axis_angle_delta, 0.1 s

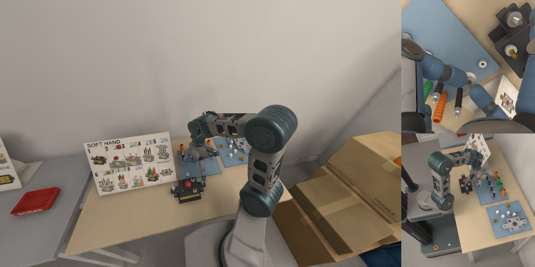R 464 83 140, 4 1 -100, -9 100 0, 11, tips 0 -15 128, 106 0 151, 0 15 128, -106 0 151. Base. Camera 23 149 747, 74 -13 -67, -17 -99 0

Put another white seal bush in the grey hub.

position: -4.1 3.1 0.6; rotation: 0.02 0.10 -1.00 5.7; gripper: 0.0; thumb: 0.0 0.4 -0.3; index: -0.7 0.0 0.4; middle: 0.0 -0.7 -0.6; ring: 0.7 0.0 0.4
base: 0.0 0.0 0.0
